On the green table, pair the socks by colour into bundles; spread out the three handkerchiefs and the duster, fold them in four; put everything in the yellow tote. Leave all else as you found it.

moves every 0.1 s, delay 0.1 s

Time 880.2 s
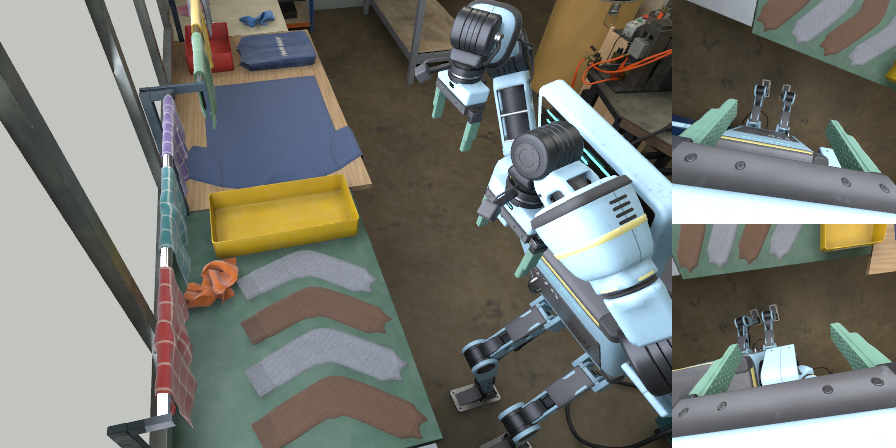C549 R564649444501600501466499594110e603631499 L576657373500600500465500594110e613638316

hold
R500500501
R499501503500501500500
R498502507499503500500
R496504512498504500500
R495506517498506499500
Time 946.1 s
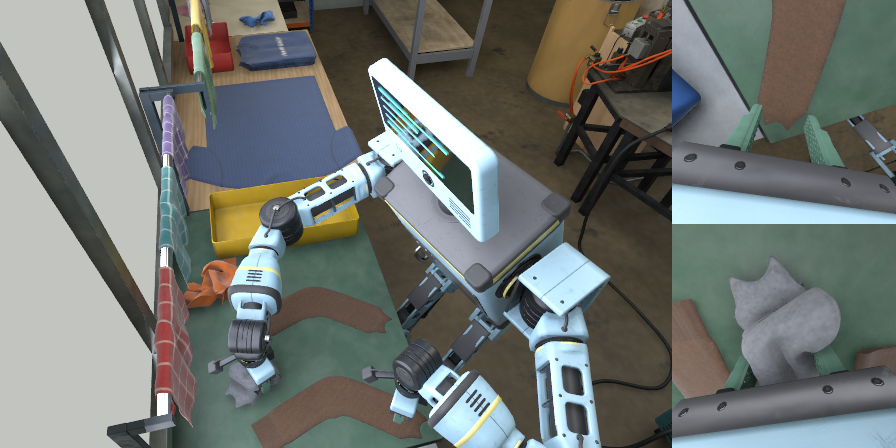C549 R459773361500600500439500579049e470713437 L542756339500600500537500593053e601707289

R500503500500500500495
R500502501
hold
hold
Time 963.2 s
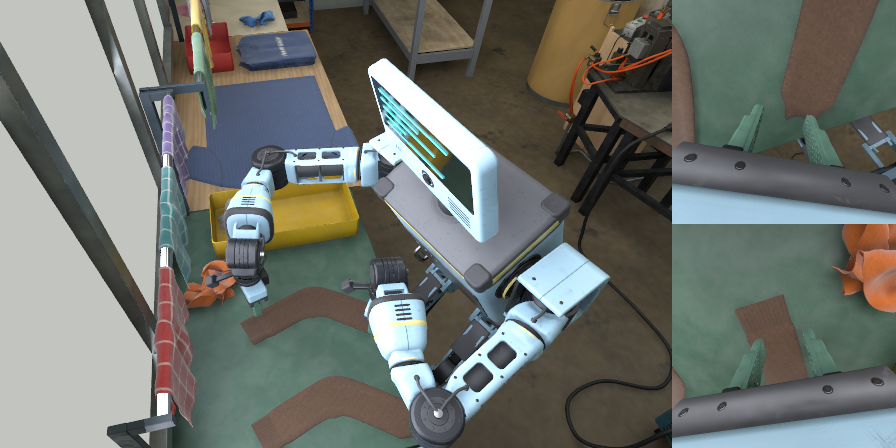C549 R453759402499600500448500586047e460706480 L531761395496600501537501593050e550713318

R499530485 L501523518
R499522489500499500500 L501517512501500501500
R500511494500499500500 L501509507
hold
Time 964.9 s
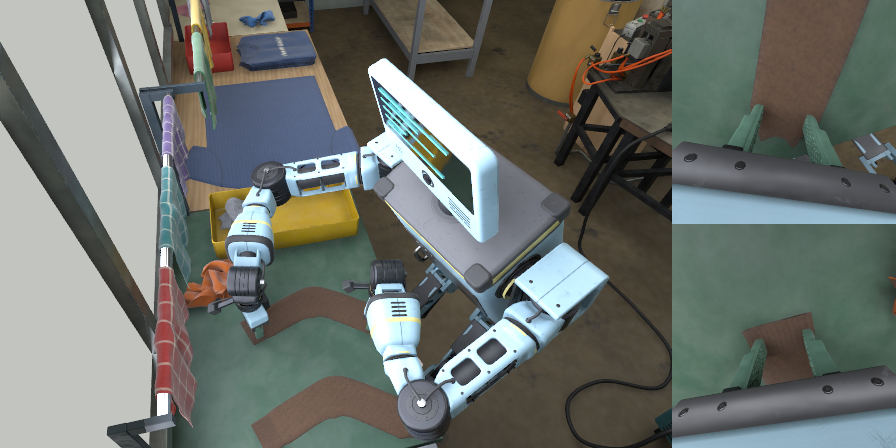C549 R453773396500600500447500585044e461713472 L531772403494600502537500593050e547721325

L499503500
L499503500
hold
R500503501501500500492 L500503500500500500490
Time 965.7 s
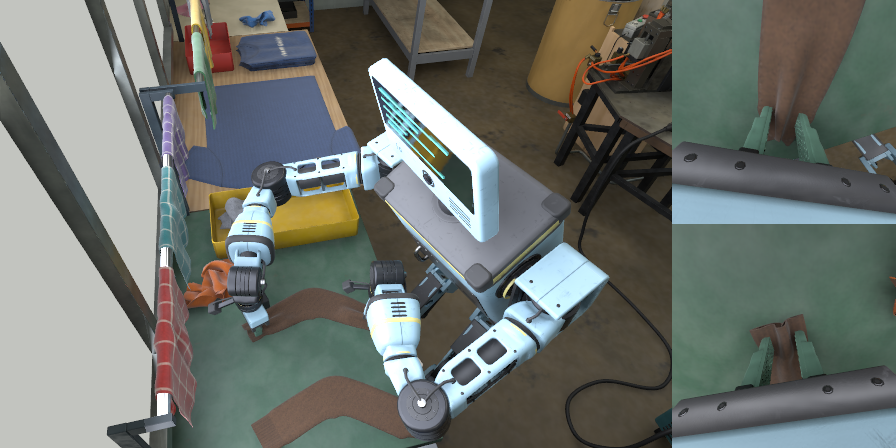C549 R453773396499600500446500584028e461714472 L531773403494600502537500593030e547721325

L499503500500500500490
R499504501 L500502499500500500490
L500502499500500500503
hold
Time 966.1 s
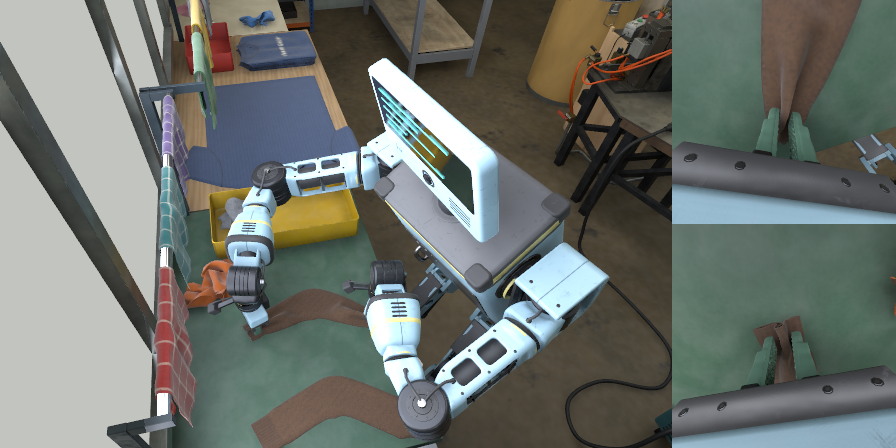C549 R453773396500600499446501584021e461714472 L531773403494600503537500593014e547721325

hold
R500503501501501500492 L500503500500500500490
hold
hold
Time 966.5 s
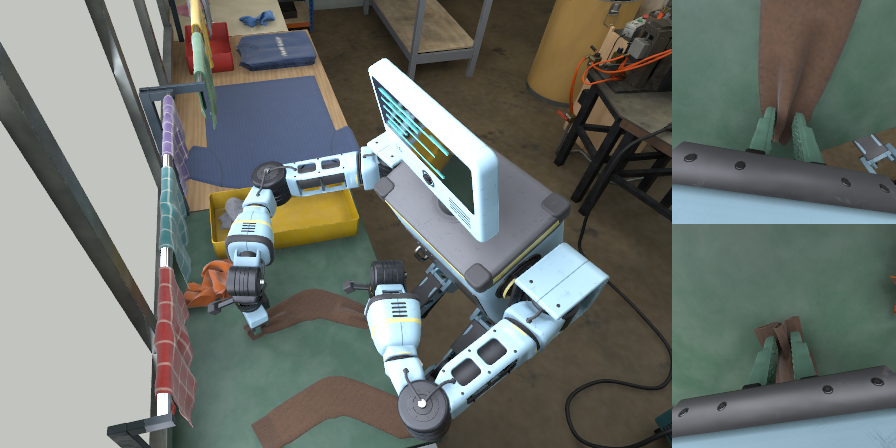C549 R453773396500600500447500585013e461714472 L531773403494600503537500593015e547721325

R499504501
R499504501500500500494 L499502500500500500493
R499503501500500500494 L499502500500500500493
hold
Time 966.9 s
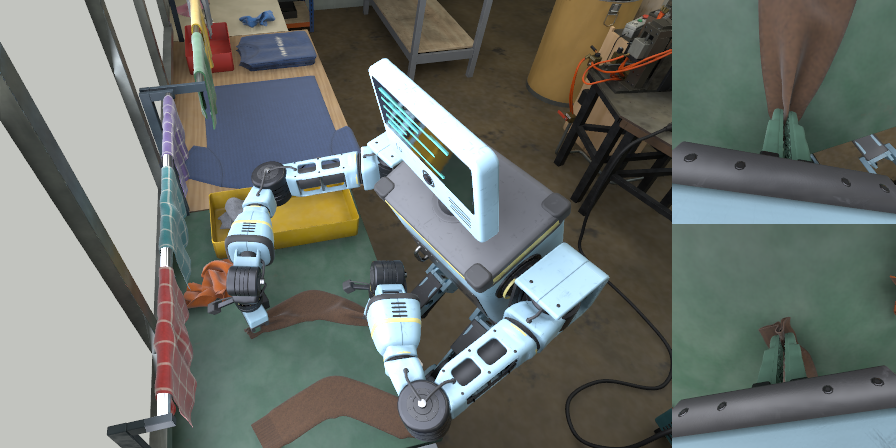C549 R453773396500600500447500585005e461714472 L531773403494600503537500593004e547721325

L500503500
R500504501
hold
hold
hold
L500502500
hold
hold
L500503500
R499503501
hold
hold
R500504501 L500502500
hold
hold
L500503500
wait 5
L500502500
hold
R500503501
L500503500
hold
hold
R499504501
hold
R500504501501500500500
L500502500
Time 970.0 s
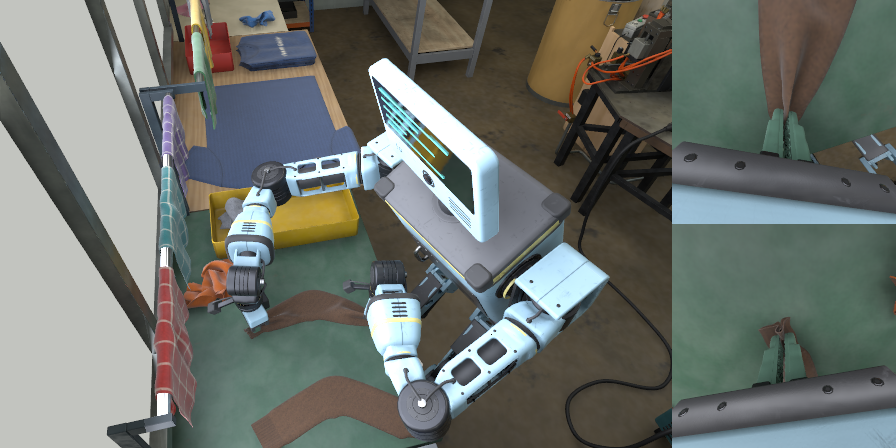C549 R453773396500600500447500585005e461714472 L531773403493600503537500593004e547721325

hold
L500503500
hold
R500503501
hold
R499504501
hold
L500502500
hold
L500503500
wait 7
R500503501
hold
R499504501 L500502500
hold
hold
hold
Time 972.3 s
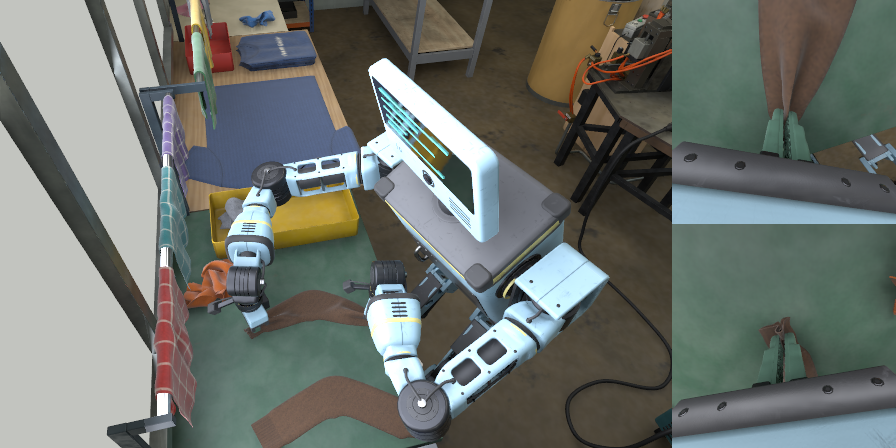C549 R453773396500600500447500585005e461714472 L531773403493600503537500593004e547721325

R500502501 L500501500
R500501501 L500500500
hold
L500500500
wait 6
R499498500 L499498500
R499495501 L499494500
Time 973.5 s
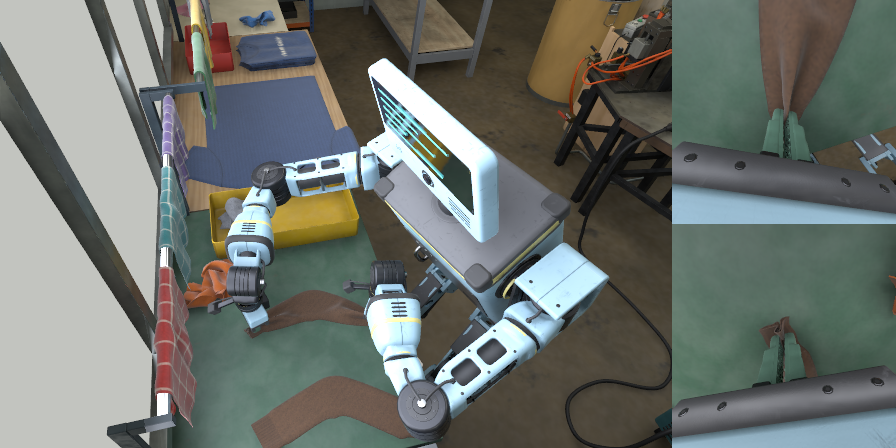C549 R453773396500600500447500585005e461714472 L531773403494600503537500593004e547721325

R500491501 L499491500500500499500
R500488501 L499489501
R500486501 L499487501
R499487501 L499488501499500499500
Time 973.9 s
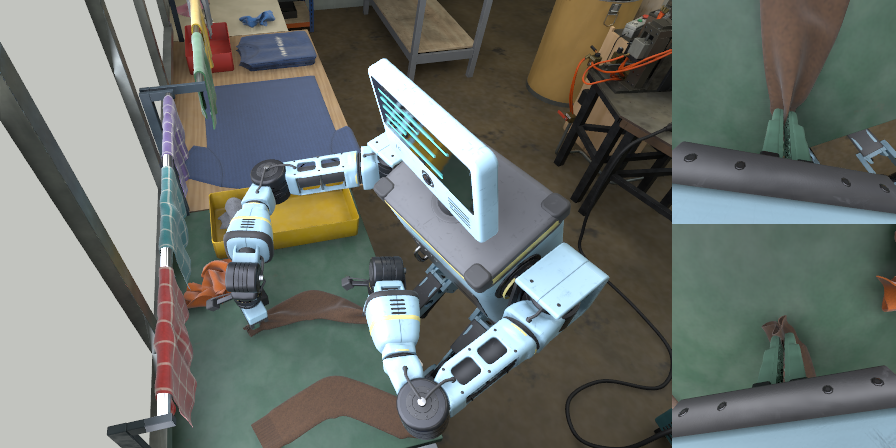C549 R452769396500600500447500585005e460712472 L530768403494600503537500593004e546719325

R499489501 L499491501
R500493501 L499493501
R500496500
hold
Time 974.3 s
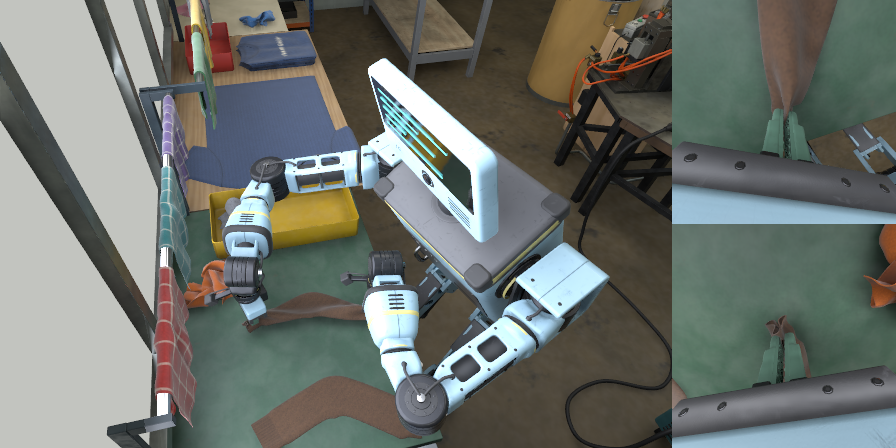C549 R452765397500600500447500585005e460710473 L530765403495600502537500593004e545717326

R500500500
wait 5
R500494500 L500494499
R500488499 L499487498500500499500
R500480497 L499480497499500498500
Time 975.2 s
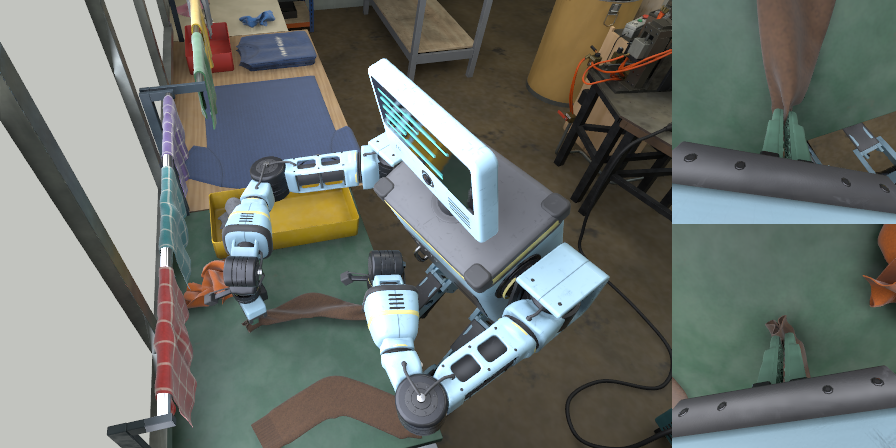C549 R452764397500600500447500585005e460709473 L530764403495600502537500593004e545716326

R500476494 L500476495499500498500
R501472491499500502500 L500472491499500498500e500471493
R502470486498499503500 L501470487e504466487
R503470481497499504500 L502470482500500499500e508473486
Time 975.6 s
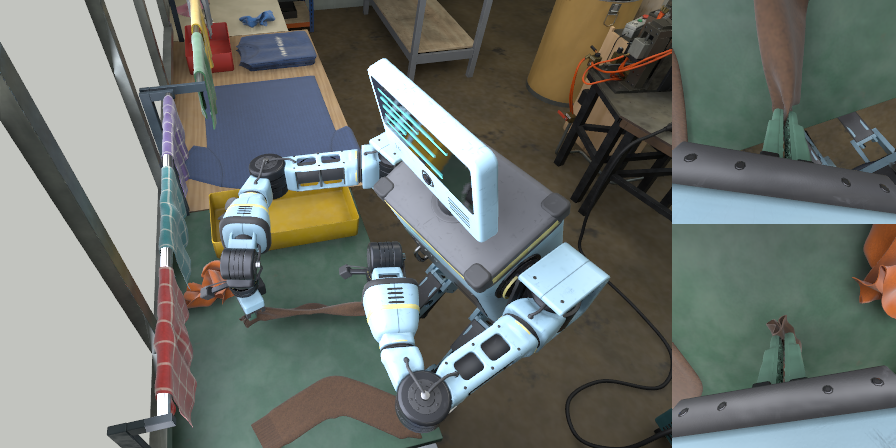C549 R452754394499600500447500585005e460705471 L530754401498600501537500593004e544708324

R504473477497500505500 L504474477500500499500
R505482474497500505500 L505482474499500499500
R505490473497499504500 L506491473
R506497471497499502500 L506497470
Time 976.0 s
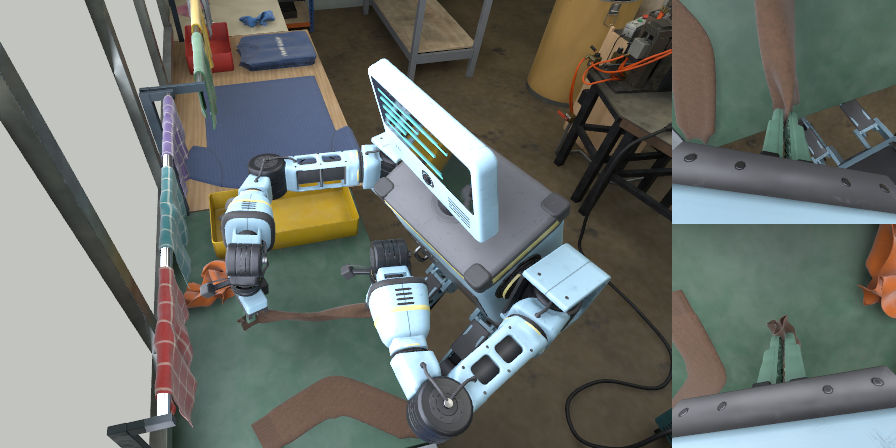C549 R454743385492600495446500584005e460700463 L531743391499600500537500593004e550700317

R507499467497498501500 L507500467500500499500
R509501464497498501500 L509500465
R509500464497498501500 L510500464
R509500465497498501500 L509500465
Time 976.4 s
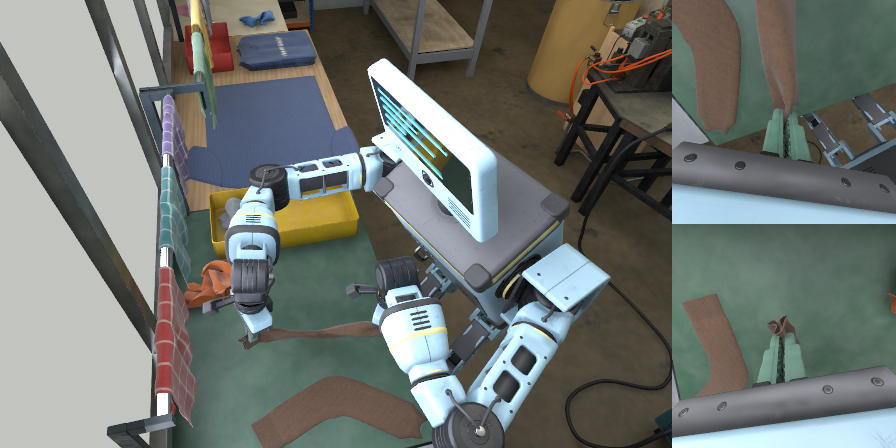C549 R457742371490599491444502583005e463699452 L535742377500600500537500593004e561701306

R509500466497498501500 L509500467
R508501470498498501500 L508500470e532500481
R507502474498499501500 L508503474e529499485
R505513479 L507514479
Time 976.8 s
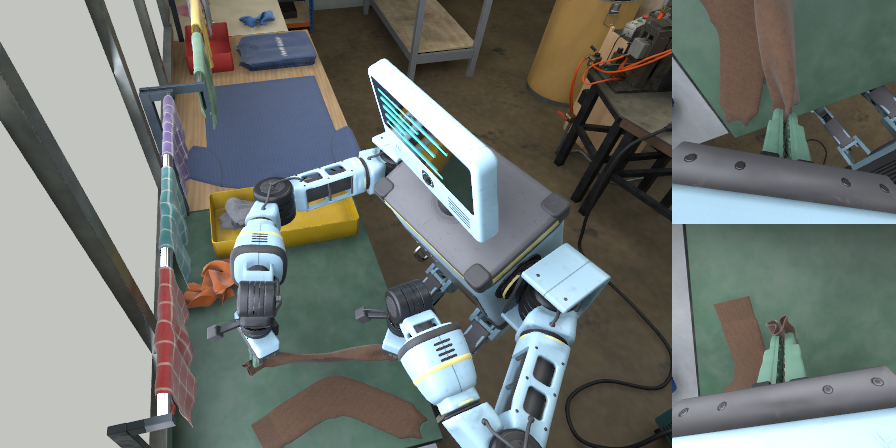C549 R461742356490599487442505581005e468699440 L539742363500600500537500593004e576702296

R504525482499500501500 L506525482
R505529481498499501500 L506528481
R505526478497499502500 L506525479
R506523476497500502500 L507522476
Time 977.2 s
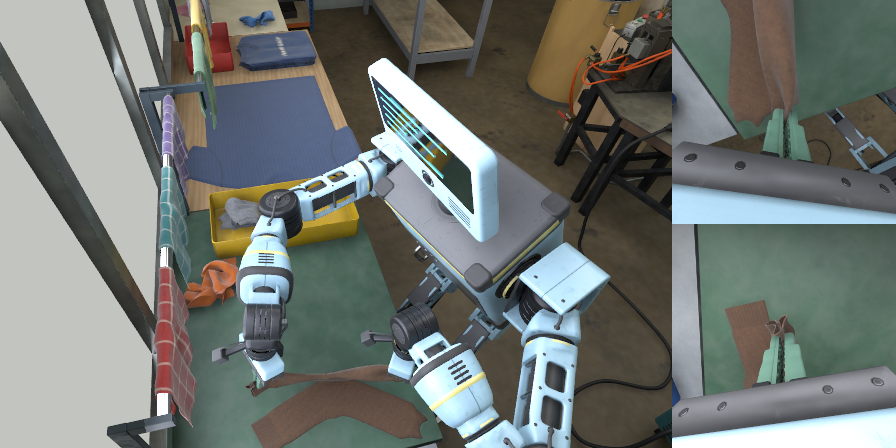C549 R464751348489598485441506581005e472702433 L542750354500600500537500593004e587706292

R506520474496500502500 L506520474
R506521476496500502500 L506521476
R505522480496500502500 L505523480
R503523485496500502500 L504525485
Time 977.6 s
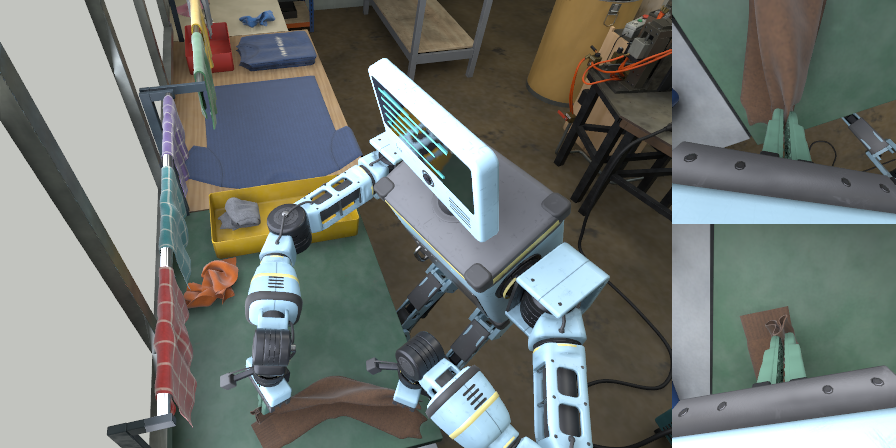C549 R467760337486597480441508580005e477707425 L545760344500600500537500593004e600711289

R502523489497500501500 L503524489
R501519493497500501500 L502520493
R501513496 L501515496
R500507499 L500508498
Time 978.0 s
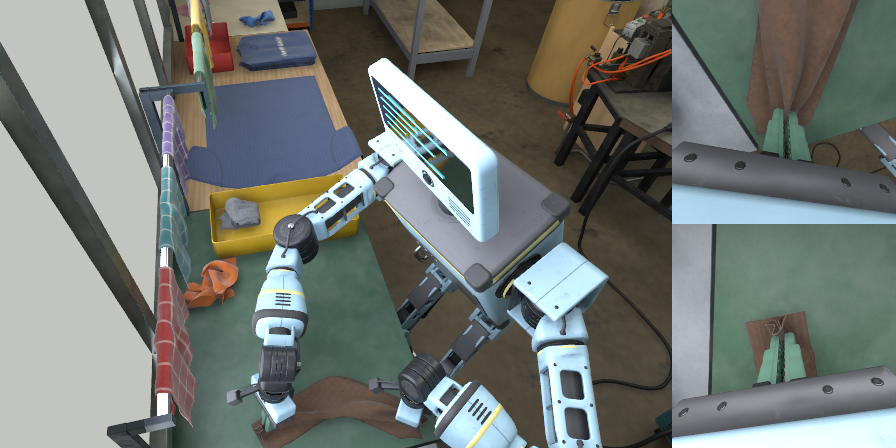C549 R468769332485596476441511580005e480712422 L546769339500600500537500593004e606715289

R500503500
hold
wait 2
R500500500500500500505 L500500500500500500505
hold
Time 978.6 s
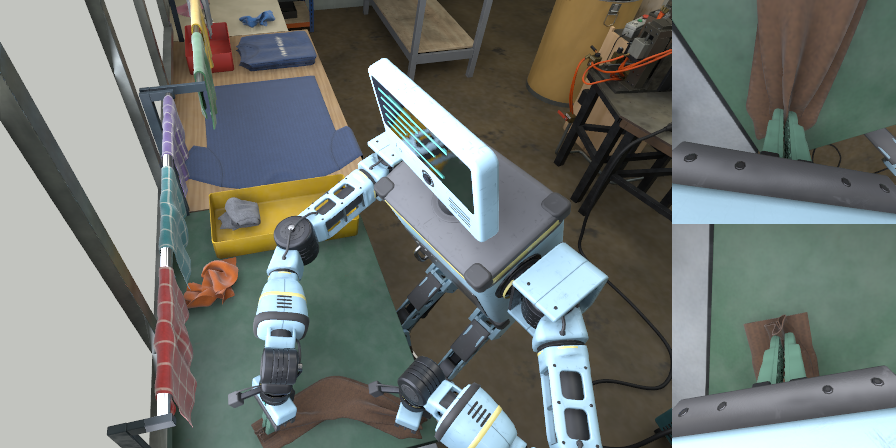C549 R468771331484595475441511580005e481713422 L546772338500600500537500593004e607715289

hold
hold
R500499499500500500518 L500500500500500500520
hold
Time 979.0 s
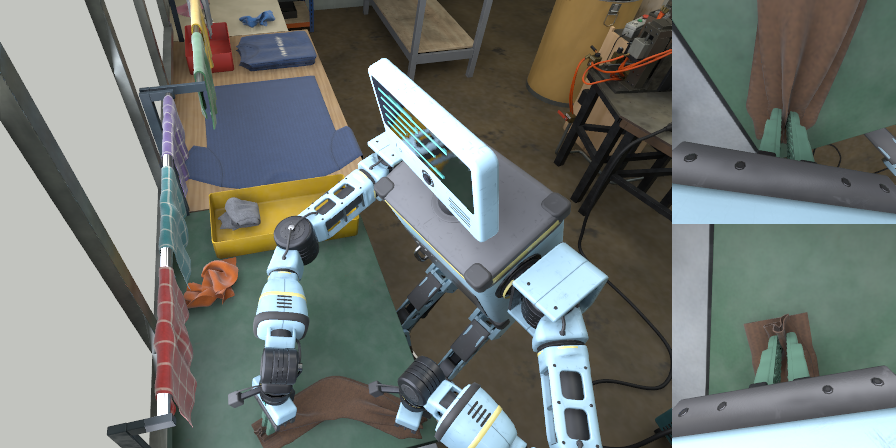C549 R468771331484595474441511580016e481713422 L546772338500600500537500593016e607715289

R500499500500500500523 L500500500500500500525
R500499500
R500499500500500500514 L500500500500500500514
R500499500
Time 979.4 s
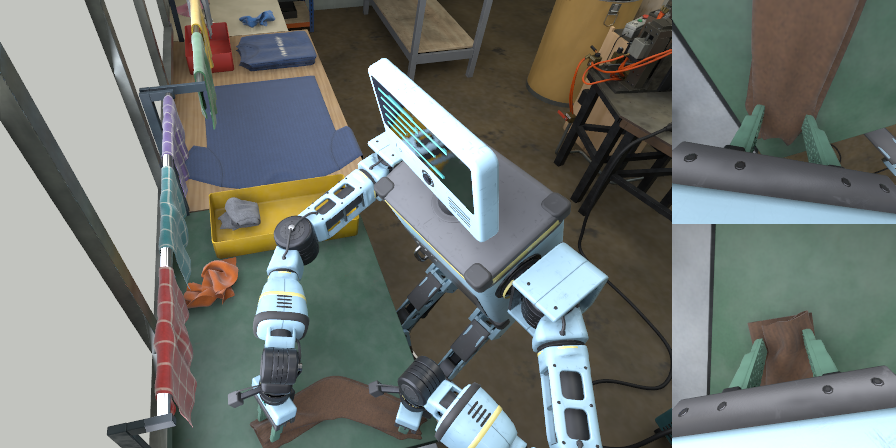C549 R468771331484595474441511580053e481713422 L546772338500600500537500593055e607715289

hold
hold
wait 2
R501493501501500500503 L500495500500497500500
R502485502502499500510 L500489500500493500503e498492499
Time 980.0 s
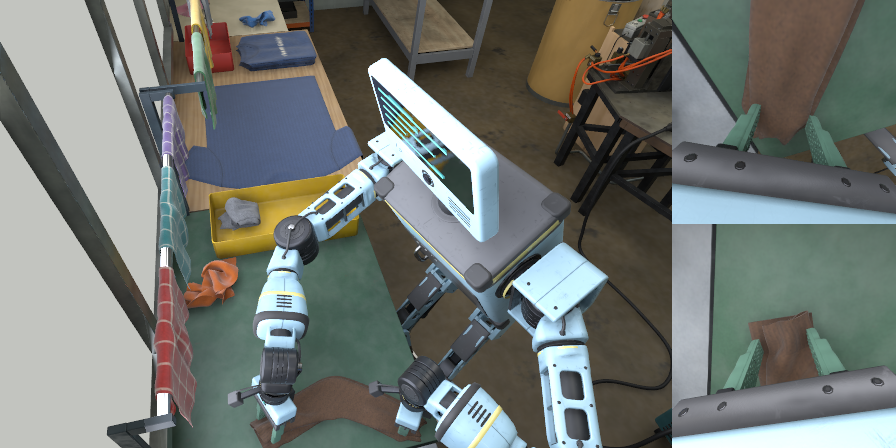C549 R468771331484595475441511580055e481713422 L546772338500600500537500593057e607715289

R503478503503498500500 L500483499500489500500
R503475506504498499503 L501482499500487500500
R504477509504497499500 L501487499500484500500
R503482512504497500503 L501493499500482500500
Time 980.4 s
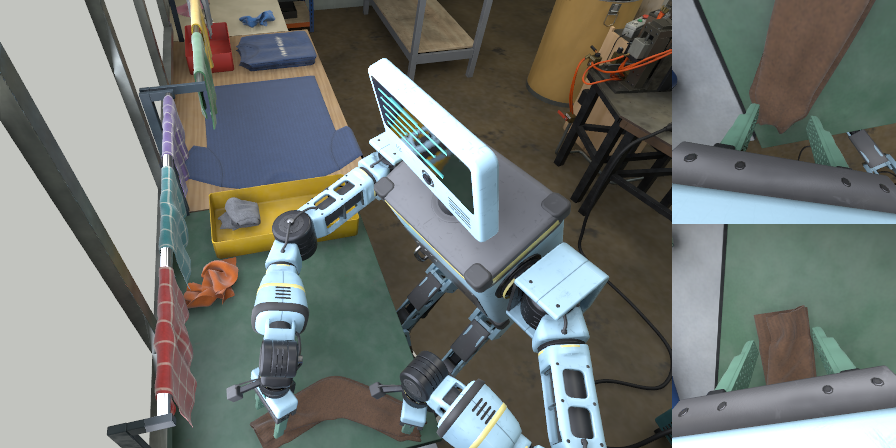C549 R469761333485597479439508579068e480708422 L547765338500600500520500598060e607712289

R501486517503497500500 L501496499500482500500
R499487521502497500503 L502497499500482500500
R498489526502497499500 L502497499500482500500
R498490528503497499503 L501497499500482500500
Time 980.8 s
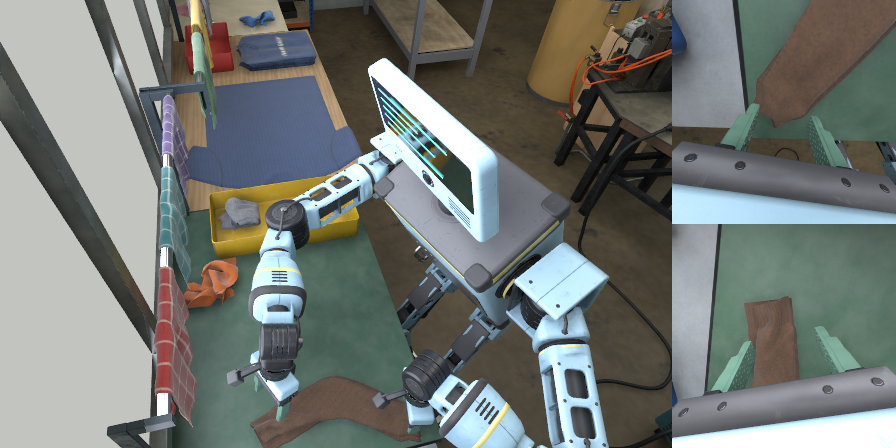C549 R469755341486597482435505576074e475704427 L547763337500600500493500600060e607712289

R497492530503497500500 L501498499500482500500
R497492531502497500503 L502499499500482500500
R497492533502498499500 L502499499500482500500
R497492534503497499503 L501499499500482500500
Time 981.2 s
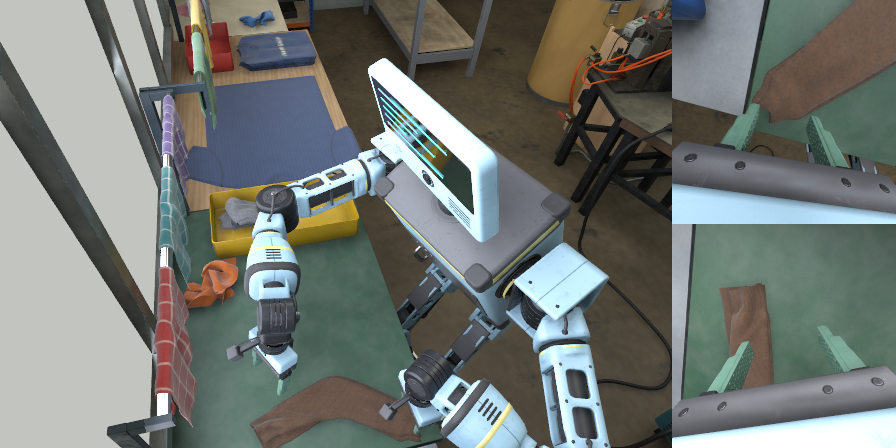C549 R468751355487598484432502573080e469703438 L548762337500600500466500594060e608712289

R498493534503497500500 L501500499500482500500
R499493533502496500504 L502501499500482500500e503497499
R499492533501495499500 L502501499500482500500
R499492534501494499504 L501502499500482500500
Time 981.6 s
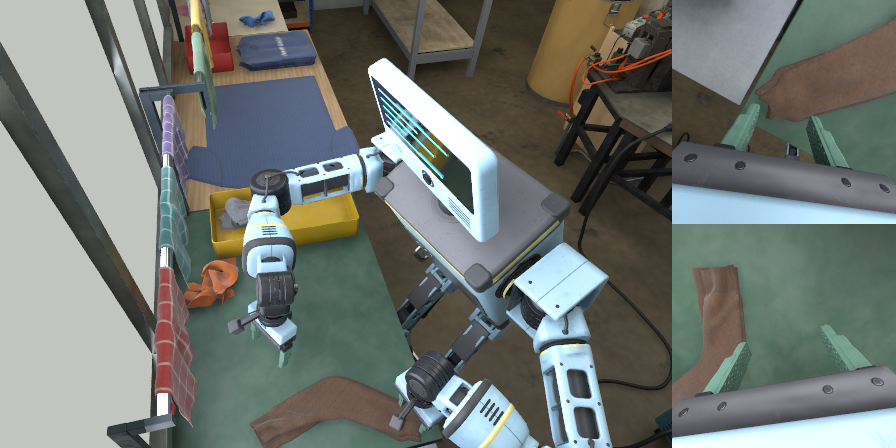C549 R467748369488598487428500569087e463701451 L548762336500600500441500581060e609711289

R499492535501494500500 L501504499500482500500
R500492535500493500503 L502506499500482500500
R500492537500493500500 L502508500500482500500
R500493538501494500503 L502509500500482500500
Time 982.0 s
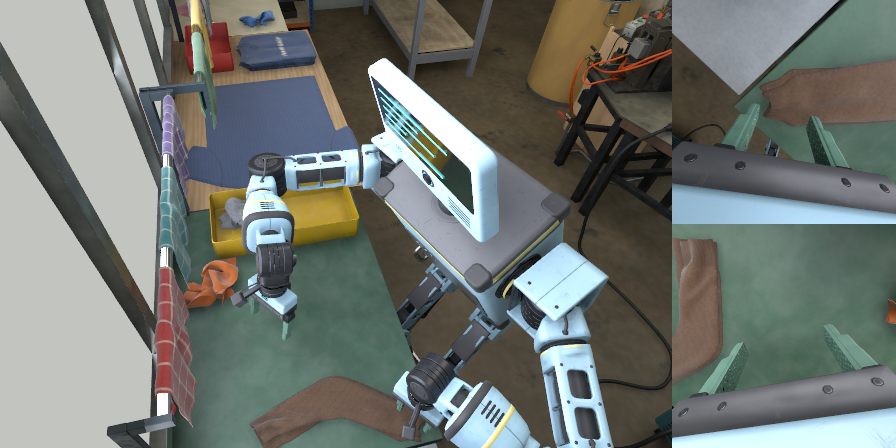C549 R467744385489598485421500562094e460700466 L549764336500600500422500562060e610712289

R500493535501494500500 L502508499500483500500
R500494532500494499500 L502508499500485500500
R500496525500496499500 L501507499500489500500
R500498518501497500500 L501505500500492500500
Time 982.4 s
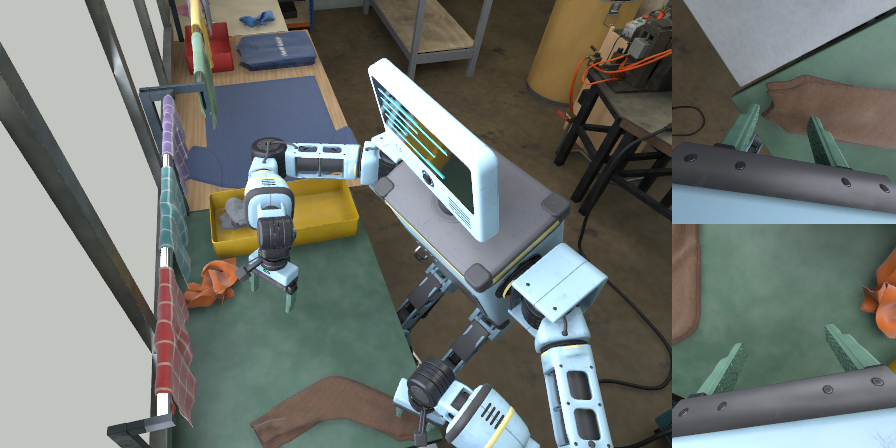C549 R466741398490598485417500555097e460700481 L550767336500600500410500543060e611714289

R500499509
R500499503500500500503 L500501500
hold
hold
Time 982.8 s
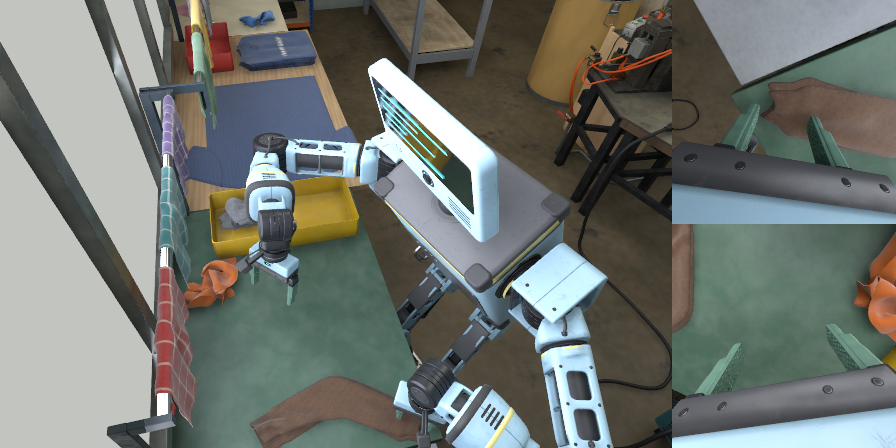C549 R466741403491598485415500553100e460699486 L550769336500600500407500537060e612715289

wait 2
L500502500
L500505500
L500508500
L500509499
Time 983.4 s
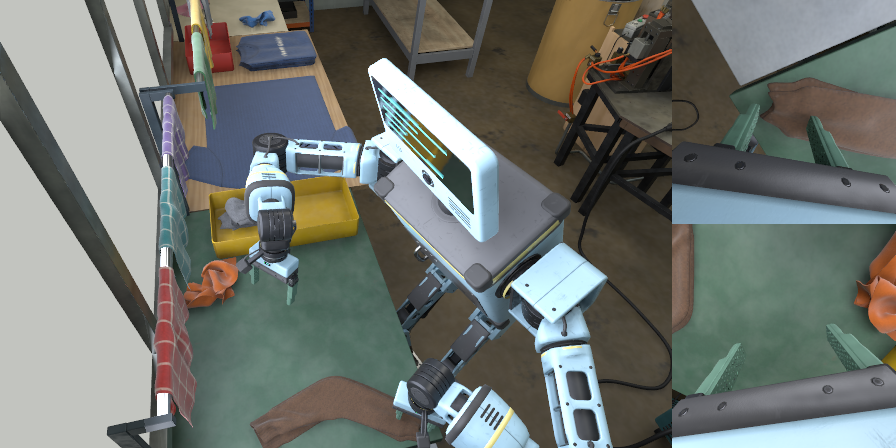C549 R466741403491598485415500553100e460699486 L550770336500600500407500537060e612716289

L500507500
L500505500
L500504500
hold
